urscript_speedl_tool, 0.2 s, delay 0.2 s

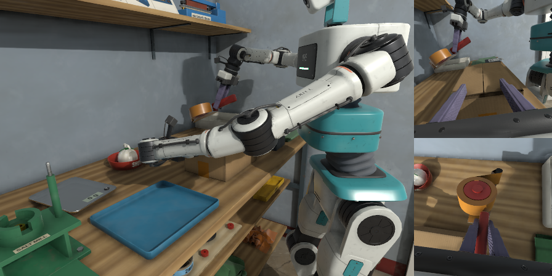R 47 195 1216, -35 93 11, 57 13 81, 22. L -18 269 870, 56 17 81, 82 1 -57, 84. Base. Camera 400, -1 28 96, 100 3 0

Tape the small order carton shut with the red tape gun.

speedl(in_tool([-0.091, -0.139, -0.129, 0.33, -0.66, -0.10]), a=5) # right
rq_move(255) # right
speedl(in_tool([0.000, 0.000, 0.000, 0.00, 0.00, 0.00]), a=5) # left
rq_move(87) # left
set_base([0.000, 0.000, 0.00])
